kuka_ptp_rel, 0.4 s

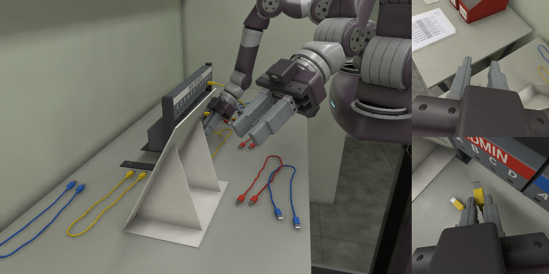R joints -2 57 14 97 -57 -37 15, 549 -56 97, 46 52 -72, 74 -67 -1, 14. L joints 55 -1 20 134 -9 -31 4, 320 526 364, 55 64 -53, 76 -65 -1, 29. Torso joints 789. Base. Camera 263 987 563, 24 -88 -41, -97 -26 -1

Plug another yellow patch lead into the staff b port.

R: PTP_REL {A1 9.67, A2 -3.95, A3 -0.08, A4 11.24, A5 14.03, A6 -3.95, A7 -9.16}
R: GRIP(0.4)
L: PTP_REL {A1 -0.03, A2 -1.35, A3 2.71, A4 -1.56, A5 -0.01, A6 0.21, A7 0.03}
SET_torso({t1 1.6})
